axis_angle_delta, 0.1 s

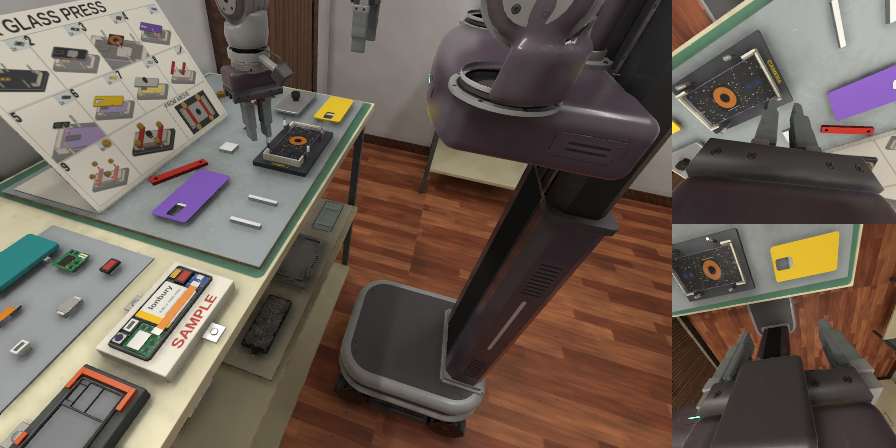R 314 -157 1057, 0 0 -100, 0 -100 0, 94. L 453 94 931, -1 -1 -100, 60 80 -1, 20. Base. Camera 141 636 1253, 18 -71 -68, -95 -30 6

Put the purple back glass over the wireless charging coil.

right position: 0.0 0.0 0.0; rotation: -0.75 -0.66 -0.02 0.1
left position: 2.7 6.0 -0.6; rotation: 0.00 -0.02 -1.00 22.7; gripper: 5.1
base: 0.0 0.0 0.0
